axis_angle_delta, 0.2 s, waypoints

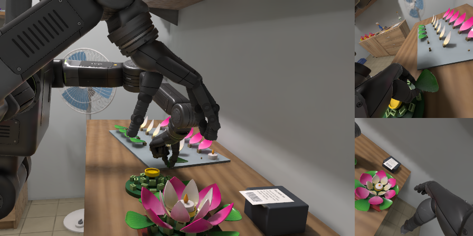R 329 -463 302, 0 0 -100, 100 0 0, 96, tips 15 -12 123, 21 106 124, 4 106 125, -13 107 122, -28 104 102. L 453 26 68, 17 16 -97, 55 -84 -4, 1, tips 15 -35 124, 16 -57 125, 6 -45 63, -10 -43 56, -22 -42 51. Base. Camera 209 -942 425, 26 94 -21, 97 -25 6

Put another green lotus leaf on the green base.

right position: 0.0 0.0 0.0; rotation: -0.96 -0.23 0.15 0.1
left position: -0.1 -1.6 -1.5; rotation: -0.05 0.02 -1.00 7.5; gripper: 0.0; thumb: 0.1 -1.2 -0.4; index: 0.2 1.1 -0.4; middle: 0.0 0.0 0.1; ring: 0.0 0.0 0.0; little: 0.0 0.0 0.0
base: 0.0 0.0 0.0
